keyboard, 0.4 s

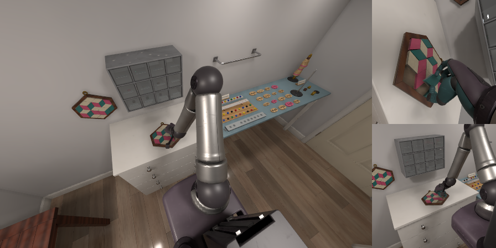R -95 752 513, 21 93 31, -82 0 57, 17, tips 17 24 107, 17 68 108, 6 44 66, -10 42 59, -22 40 53. Base. Camera 796, 0 78 63, 100 0 0

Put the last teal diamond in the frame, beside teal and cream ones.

> d13 f6 s2 e1 x4
